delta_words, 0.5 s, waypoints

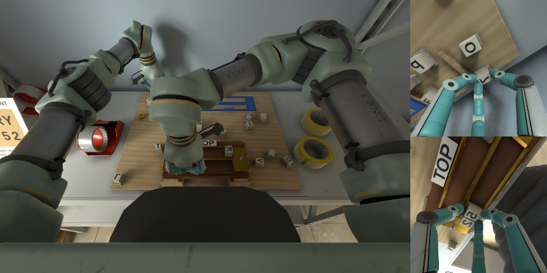R -48 420 198, -1 100 1, 0 1 -100, 29, tips 0 -39 146, 12 7 146, -12 7 146. L -206 483 602, 2 99 12, -99 0 15, 19, tips 0 32 147, 8 -6 147, -9 -6 147. Base. Head 0 54. Camera 1416, 0 81 58, 100 0 0

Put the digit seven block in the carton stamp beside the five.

R right 1 up 17 away 1 open 1t500499500i501500500m499500500 L right 1 up 18 near 1 tipaway 0 close 15t500493496i496506497m503506497 B500500500 E503499
